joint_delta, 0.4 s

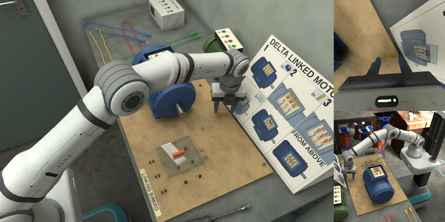R joints -11 57 57 0 66 -55, 757 138 45, 0 1 -100, 91 -41 0, 50. Torso joints 402. Base. Camera 374 -309 754, 21 59 -78, 92 -39 -5

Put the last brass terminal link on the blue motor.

R500504504500492495500 B500500500
